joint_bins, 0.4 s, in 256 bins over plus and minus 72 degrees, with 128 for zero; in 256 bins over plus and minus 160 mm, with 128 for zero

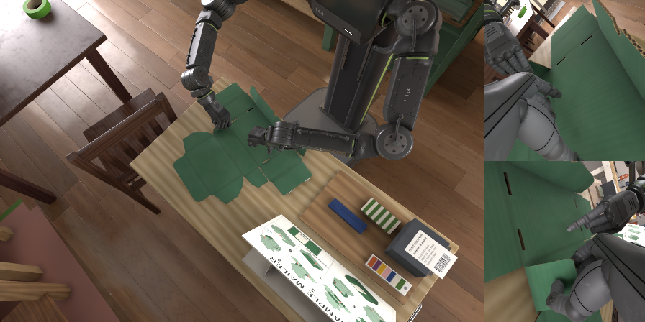R joints 54 36 -67 79 97 -57 -91, 554 -97 37, 35 13 -93, -35 94 0, 2, tips 19 26 91, 16 43 93, 5 38 53, -9 36 47, -18 35 43. L joints 48 35 -66 96 71 -54 -32, 491 44 27, 8 0 -100, -18 98 -1, 57, tips 4 6 103, 13 -89 104, 5 -37 62, -8 -33 56, -18 -33 50. Torso joints 731. Base. Camera 779 454 1071, -17 -36 -92, -75 65 -11

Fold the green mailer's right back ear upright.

129 127 127 126 125 129 142 31 125 127 127 126 136 128 128 127 135 128 127 131 128 127 131 118 111 125 141 57 98 196 192 131 129 128 128 128 128 128 128 128 128 128 128 128 128 128 128 128 128 128
